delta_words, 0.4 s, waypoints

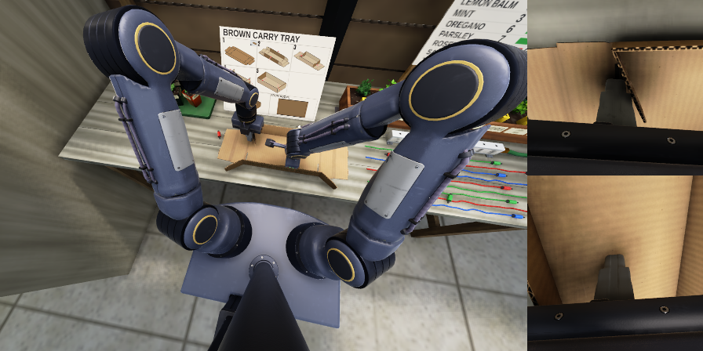R 113 627 352, 6 94 34, 17 -35 92, 0. L -58 621 437, 0 100 -1, 96 -1 -29, 0. Base. Camera 641, 0 92 39, 100 0 0

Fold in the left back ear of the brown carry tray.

R down 11 away 1 tipaway 0 L right 45 away 15 ccw 6 open 1 B500500500
